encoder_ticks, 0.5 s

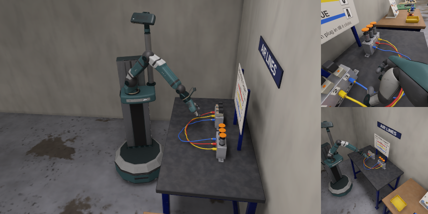R joints -48 34 97 9 75, 475 523 127, -17 68 -71, 94 -10 -33, 29, tips 16 16 107, 16 77 108, 6 44 74. Torso joints 620. Base. Camera 2039 145 1190, -85 4 -53, 8 100 -5
1497,2429,3152,2155,2900,29,16,16,107,16,77,108,6,44,74,620,0,0,2048

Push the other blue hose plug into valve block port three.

1534,2304,3302,2037,2745,30,16,16,107,16,78,108,6,44,74,620,0,0,2048
